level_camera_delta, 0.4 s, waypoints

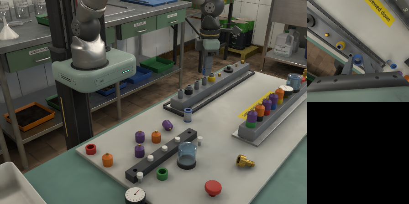R 190 416 1000, 1 100 0, 4 0 -100, 28. Camera 542, 0 48 88, 100 0 0

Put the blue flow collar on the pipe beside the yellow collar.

R500516525500500501490
